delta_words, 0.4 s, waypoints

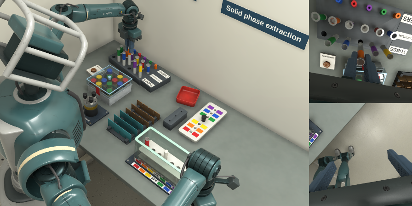R 155 912 552, 0 100 0, 32 0 -95, 110. L -58 1042 1478, 0 100 0, 68 0 -74, 15. Base. Camera 1188, 4 68 73, 100 -6 0

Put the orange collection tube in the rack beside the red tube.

R right 0 L right 11 up 65 near 49 cw 6 close 5 B500500500
